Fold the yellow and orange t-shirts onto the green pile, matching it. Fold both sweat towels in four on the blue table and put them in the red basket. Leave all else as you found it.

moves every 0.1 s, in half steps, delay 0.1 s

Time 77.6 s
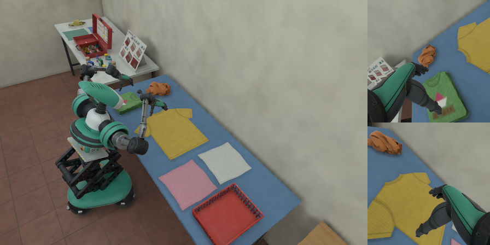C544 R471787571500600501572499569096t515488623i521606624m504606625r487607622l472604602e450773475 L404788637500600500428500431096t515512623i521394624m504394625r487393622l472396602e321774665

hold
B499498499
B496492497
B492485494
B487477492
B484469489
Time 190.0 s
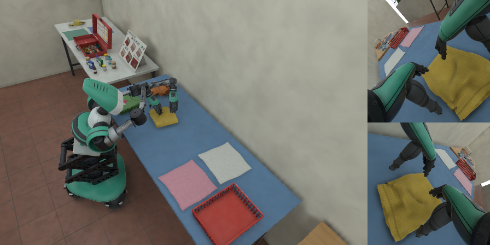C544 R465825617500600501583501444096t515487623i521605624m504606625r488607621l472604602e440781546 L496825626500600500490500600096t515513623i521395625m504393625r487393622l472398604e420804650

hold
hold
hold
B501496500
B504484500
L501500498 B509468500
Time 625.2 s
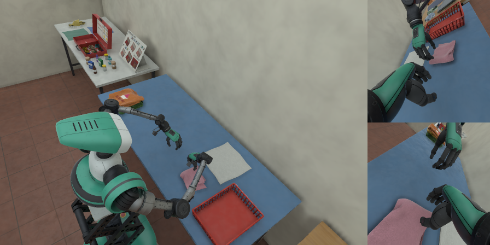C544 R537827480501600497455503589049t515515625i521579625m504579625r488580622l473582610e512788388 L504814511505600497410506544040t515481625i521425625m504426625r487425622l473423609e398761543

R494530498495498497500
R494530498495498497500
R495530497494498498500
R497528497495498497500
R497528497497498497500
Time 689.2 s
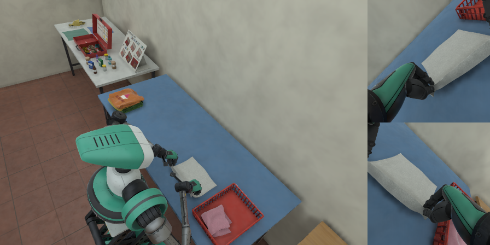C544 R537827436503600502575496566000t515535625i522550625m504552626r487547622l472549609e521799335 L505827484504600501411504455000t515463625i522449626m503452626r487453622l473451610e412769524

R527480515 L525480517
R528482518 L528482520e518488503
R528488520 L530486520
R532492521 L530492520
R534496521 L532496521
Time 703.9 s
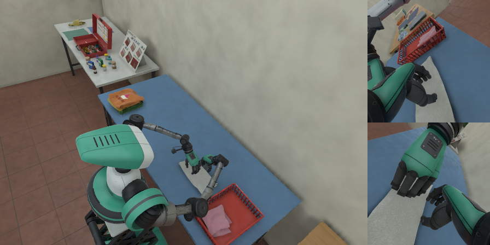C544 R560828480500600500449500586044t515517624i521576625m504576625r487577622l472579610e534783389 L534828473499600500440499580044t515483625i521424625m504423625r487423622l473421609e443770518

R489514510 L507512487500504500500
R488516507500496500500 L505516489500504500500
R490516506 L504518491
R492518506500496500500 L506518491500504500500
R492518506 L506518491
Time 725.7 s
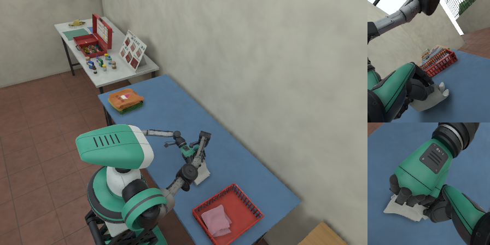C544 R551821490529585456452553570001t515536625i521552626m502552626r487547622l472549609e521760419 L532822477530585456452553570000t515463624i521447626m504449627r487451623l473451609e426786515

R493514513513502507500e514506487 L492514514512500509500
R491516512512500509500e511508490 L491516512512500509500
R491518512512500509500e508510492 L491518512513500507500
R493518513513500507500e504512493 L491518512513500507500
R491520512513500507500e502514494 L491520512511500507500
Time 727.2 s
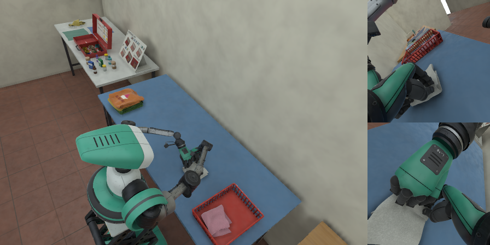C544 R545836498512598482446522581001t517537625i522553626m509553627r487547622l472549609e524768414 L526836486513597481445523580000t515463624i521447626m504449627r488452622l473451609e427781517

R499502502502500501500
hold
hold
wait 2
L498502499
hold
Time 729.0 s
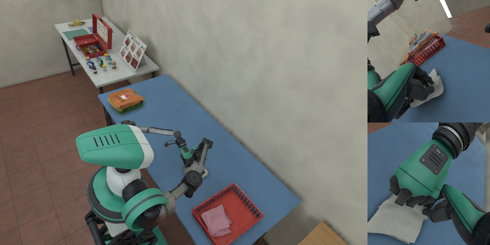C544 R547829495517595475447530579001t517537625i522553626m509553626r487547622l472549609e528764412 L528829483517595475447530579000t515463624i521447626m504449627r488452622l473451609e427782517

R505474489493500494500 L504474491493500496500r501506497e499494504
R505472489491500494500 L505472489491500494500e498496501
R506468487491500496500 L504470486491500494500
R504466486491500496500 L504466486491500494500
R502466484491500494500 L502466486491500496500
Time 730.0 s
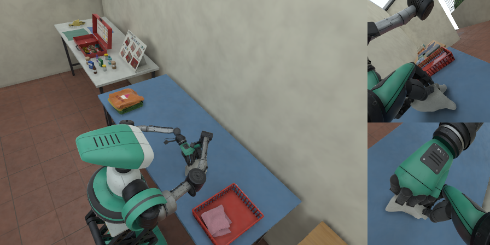C544 R549813488526588461451547573001t517536625i522553626m509552626r487547622l472549609e532756410 L530813475526588461451547573000t515463624i521447626m504449627r487452622l473451609e425781517

R503486474489500493500 L501486473489500493500
R502490469489500493500e514486485 L500488469489500493500
R501490465489500493500 L499492467489500493500
R500492461487500493500 L500492461489500493500
R499494458487500494500 L499494458489500493500
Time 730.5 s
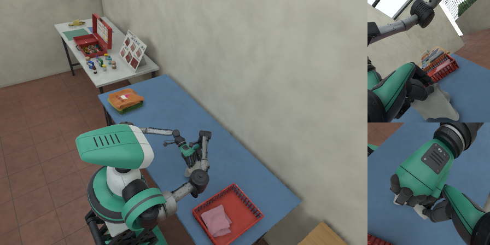C544 R550810479532582453454557568001t517536625i522552626m509552626r487547622l472549609e536753405 L531810466532582452455557568000t515463624i521447626m504449627r487452622l473451609e424785516

R499494458489500493500 L499494458487498493500
R499494458489500493500 L496496460487500493500
R498496460487500493500 L496498460489500493500e496514493
R498498462487500493500 L496498460489500493500
R496502460489500493500 L496500460491500494500
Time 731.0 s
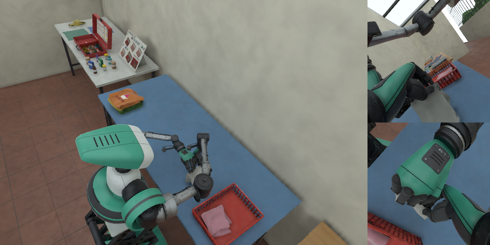C544 R549808469537576446458565563001t517536625i522552626m509552626r487547622l472549609e540752399 L531809457536576446458565563000t515462624i521447626m504449627r487452622l473451609e423789513

R497502458489500495500 L495502457491500494500
R497504458489502495500 L495504457493500494500
R496506460489500493500 L494506459493500496500i497525488
R497508466491500494500e508494486 L497506466493500496500
R496508474491500496500 L496510474493500496500
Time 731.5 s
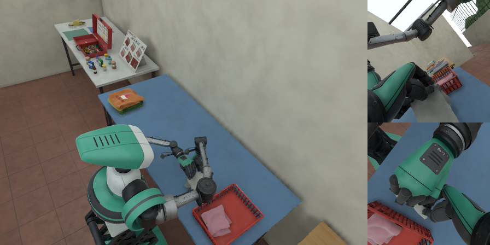C544 R549809459541568440462573557001t517536625i522552626m508552626r487547622l472549609e543752393 L530809446540570441461571558000t515462624i521447626m504449627r487452622l473451609e423794509

R497512487491500496500 L498512485493500496500
R497518497493500496500 L497518495495498497500
R497524503495500497500 L495522503495498497500
R494526507495500497500 L494526507495500497500
R494522509 L494522509
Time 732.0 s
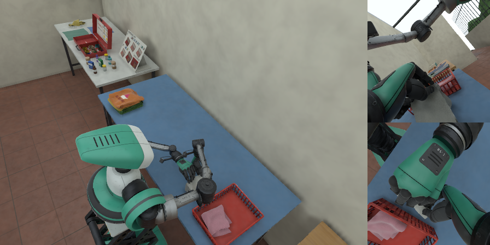C544 R548814456543563436464577552001t517536625i522552626m508552626r487547622l472549609e542753395 L529814444542565437464576554000t515463624i521447626m504449627r487452622l473451609e421798505

R493514513 L491516512
R490508516 L488510515
R487506519 L487508519
R484504523 L486504521
R486504523 L484504523e485492510
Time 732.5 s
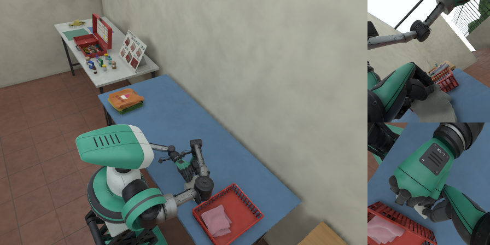C544 R545817460544562435465578552001t517536625i522552626m508552626r487547622l472549609e539755400 L527817448543565437464576554000t515463624i521447626m504449627r487452622l473451609e418799505

R490502514 L488502515
R497500505
hold
hold
hold
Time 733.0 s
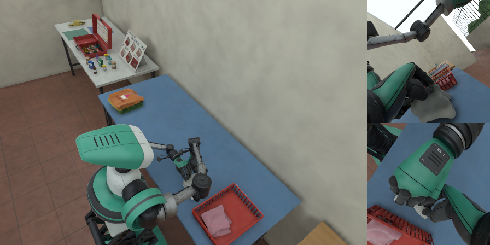C544 R544817463544562435465578552001t517536625i522552626m508552626r487547622l472549609e538755402 L525817450542565437464576554000t515463624i521447626m504449627r487452622l473451609e416798506

hold
hold
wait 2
B500503500
B500514500
B500528500
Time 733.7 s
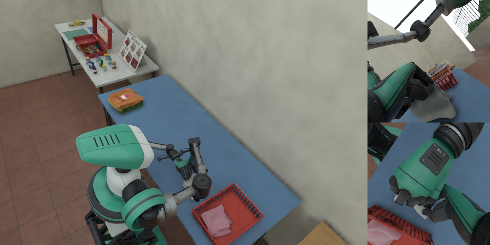C544 R543817464543563435465578552001t517536625i522552626m508552626r487547622l472549609e537755403 L524818451542565437464576554000t515463624i521447626m504449627r487452622l473451609e415798508

B500540501
B500545501
B500544501
B500537500
L504498493500500500500 B500524500
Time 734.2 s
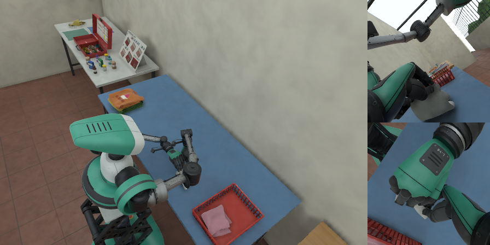C544 R530817483544562435465578551001t517536625i522552626m508552626r487547622l472549609e525755421 L512817470543564436464577553000t515463624i521447626m504449627r487452622l473451609e403798525

B500510500
hold
hold
hold
L497500503
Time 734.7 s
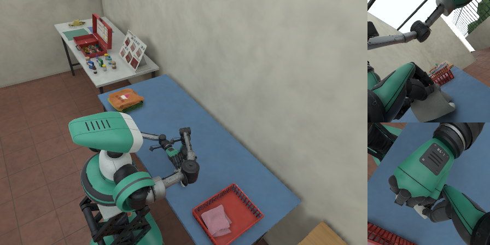C544 R530817483544563435465578552001t517536625i522552626m508552626r487547622l472549609e524755423 L511817471543565437464576554000t515463624i521447626m504449627r487452622l473451609e402798527

hold
hold
hold
hold
hold
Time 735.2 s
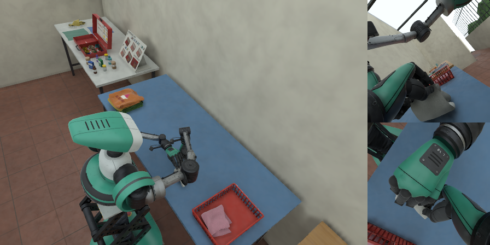C544 R529817484544562435465578552001t517536625i522552626m508552626r487547622l472549609e524755423 L511817471543564437464576554000t515463624i521447626m504449627r487452622l473451609e402798527

hold
R497502503 L497502503
R497504505 L497504505
R494506507 L494506507
R494506507 L494506509
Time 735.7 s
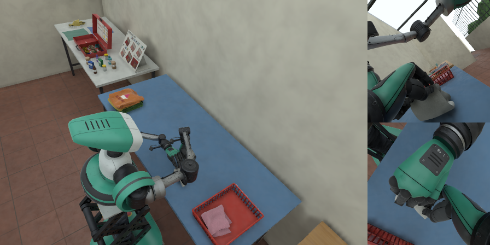C544 R529818485544562435465578551001t517536625i522552626m508552626r487547622l472549609e523756424 L510818472543564437464576554000t515463624i521447626m504449627r487452622l473451609e401798527

R494506509 L494506509
R496506509 L494506509
R496506509 L494506507
R496506507 L494506507
R494506507 L494506507
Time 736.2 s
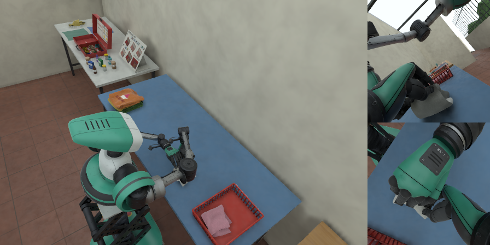C544 R527820487544562435465578551001t517536625i522552626m508552626r487547622l472549609e521757426 L509820474543564437464577554000t515463624i521447626m504449627r487452622l473451609e400798527

R494506507499500498500 L494506507
R494508509 L494506507
R494508509 L494508507
R494508509 L494508509
R496506507 L494508509
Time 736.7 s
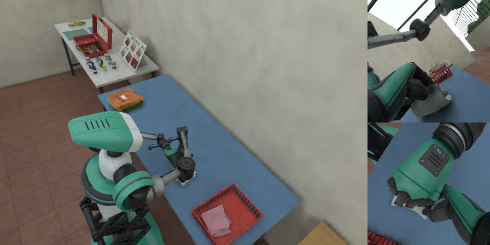C544 R526822489544561435466579551001t517536625i522552626m508552626r487547622l472549609e519758429 L507822476543564437464577554000t515463624i521447626m504449627r487452622l473451609e399798527

R496506507 L494508507
R496506507 L494508507
R496508507 L494506507
R496508507 L494506507
R494508507 L494508507
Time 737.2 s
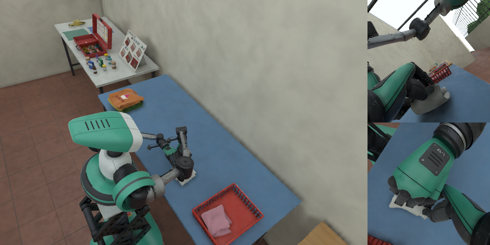C544 R525824491544562435466579551001t517536625i522552626m508552626r487547622l472549609e517759431 L506824478543564436464577554000t515463624i521447626m504449627r487452622l473451609e398799526

R494506507e492512506 L494508507
R496506507e490514506 L494508507
R496508507e490512508 L494508507
R496508507e490508508 L494508507
R494510507 L494510507
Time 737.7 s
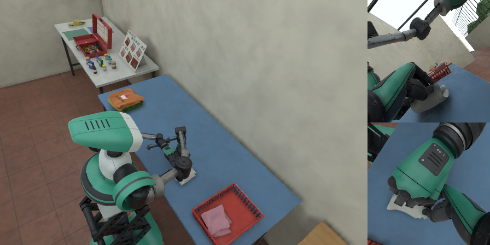C544 R523826493544562435466579551001t517536625i522552626m508552626r487547622l472549609e515762432 L505826480543564436464577554000t515463624i521447626m504449627r487452622l473451609e397799526

R494508507 L496508507
R496508507 L496508507
R497508505 L494508507
R496508507 L494508507
R496508507 L495508505
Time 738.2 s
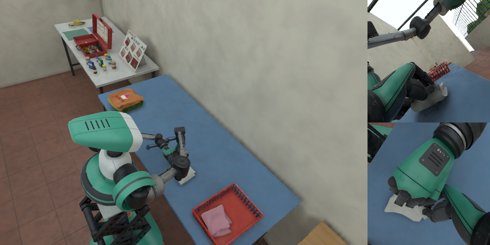C544 R522829494544561435466579551001t517536625i522552626m508552626r487547622l472549609e513763434 L504828482543564437464576554000t515463624i521447626m504449627r487452622l473451609e396799526

R494508507 L495508505
R495508505 L494508507
R497508505 L496508507
R496508507 L496510507
R496508507 L495510505
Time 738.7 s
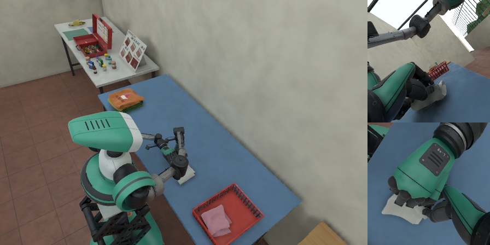C544 R521831496544561435466579551001t517536625i522552626m508552626r487547622l472549609e510764436 L503831484543564437464576554000t515463624i521447626m504449627r487452622l473451609e396799525

R496508507 L494508507
R494508507 L494508507
R494508507 L494508507
R496508507 L494508507
R496508507 L496508507
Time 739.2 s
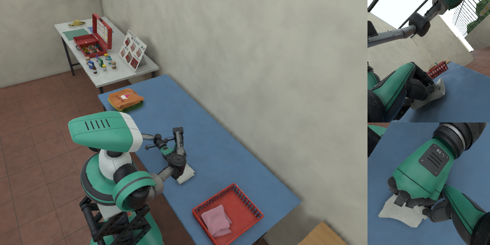C544 R520833498544561435466579551001t517536625i522552626m508552626r487547622l472549609e507765438 L501833485543564437464577553000t515463624i521447626m504449627r487452622l473451609e395800525

R496508507 L496508507
R497508505 L495508505e499496504
R494508507 L494508507
R494506507 L494508507
R496506507 L494508507
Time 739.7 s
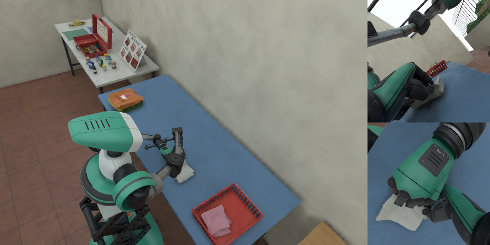C544 R519835500544561435466579551001t517536625i522552626m508552626r487547622l472549609e504766440 L500835487543564437464576554000t515463624i522447626m504449627r487452622l473451609e395799525

R496506507 L494506507
R494506509 L494506507
R496506507 L496506507
hold
hold
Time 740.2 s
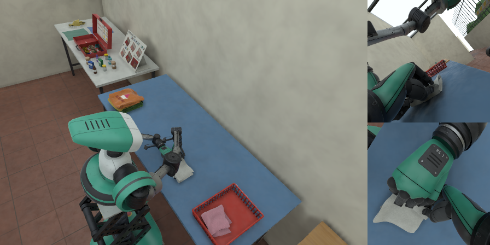C544 R518837502544561435466579551001t517536625i522552626m508552626r487547622l472549609e500767443 L499837489543564436464577554000t515463624i522447626m504449627r487452622l473451609e394800525

hold
Rt503538481i497477489m496489494r500502500l500501501 Lt505464482i497522489m501514492r501504497l499499500
R500500500502500501500t500522491i499491496m496498497r500508500l498508501 L498500499t503480492i499508496m501502496r500495499l498492501
Rt499499498i500510500m498511499r499517500l499515501 Lt500502499i499490500m499488500r500485500l498485501
Rt498489500i499515500m500515500r500519500l501519500 Lt499512500i499485500m498486499r500483500l500484500
R500500500501500502500t498487500i499517499m500514500r501512500l502513499 L499500502t500515501i499485499m498486498r501487499
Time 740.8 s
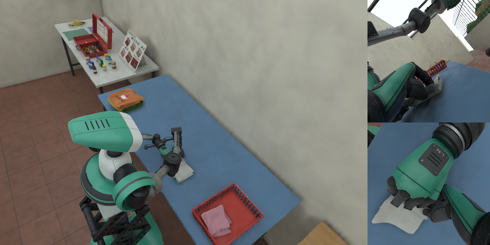C544 R518837502544562435465578552009t516536624i522559627m504559625r486559622l471561610e501767442 L499837489543564437464576554006t515463623i521441626m505441627r487441622l471440610e394800525

Rt499489500i499509498r501506500l501507499 Lt500511501i500492499m499492498r501492500l501493499
Rt500497500i500502499m500502500 L500502500t500504500i500498499m500497499r500497500l501495500
R498502499502502501500i500498500l500501500 L500502500501500502500i500501500
Lt500499500
R500500500501500502500
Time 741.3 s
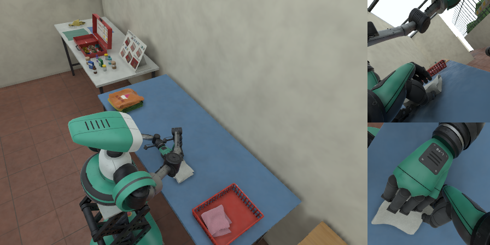C544 R518837502543563436465577553029t515525624i521569625m504569625r487568622l472571609e502767441 L499838489542565437463576554029t515475624i521431625m504431625r487431622l473429610e394799525

R500500500
hold
hold
hold
R496496507507500504500 L494498507504500501500
R490494514513500507500 L488494515506500502500
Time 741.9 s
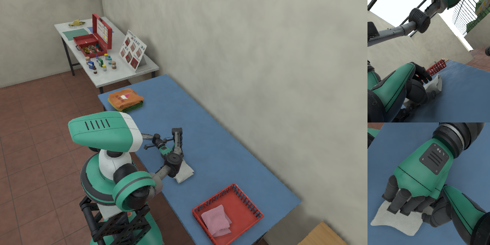C544 R517838502542565437463576554029t515525624i521569625m504569625r487569622l472571609e503767441 L498837490542566437463575555028t515475624i521431625m504431625r487431622l473429610e394799525

R487490517516500508500 L487492519507500504500
R488488515514500510500 L487490517507500504500
R490486514516500510500 L490488514507500504500
R491486512516500510500 L492486514507500504500
R493480511516500510500 L493482511509500506500
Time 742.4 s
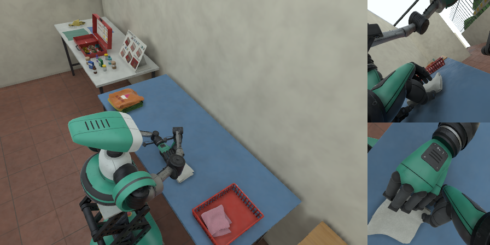C544 R514835506537576446458565563029t515525624i521569625m504569625r487569622l472571609e508767437 L496835494540571441461571559028t515475624i521431625m504431625r487431622l473429610e391795529

R493474511514500510500 L494476509511500507500
R493468511514500510500 L494472507511500507500
R494468509516500510500 L494468507511500507500
R497470503516500510500e530492473 L494468509512498509500e491466525
R498474501516500510500 L494470509512498509500e489464524
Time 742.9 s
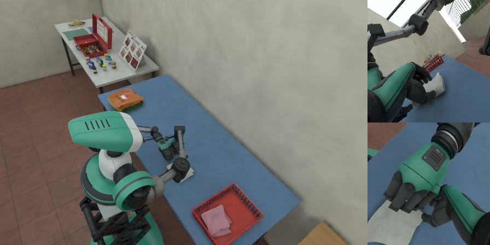C544 R512829509530585457453552571029t515525624i521569625m504569625r487569622l472571609e515766431 L494829496535578448457563565028t515475624i521431625m504431625r487431622l473429610e388788534

R501480498512500509500 L491474512511496507500
R501484498510500509500 L488478515509494506500
R502488494509500506500 L485480519509492506500
R500488494507500506500 L484482521508492508500
R500490492507500506500 L482484522508492508500
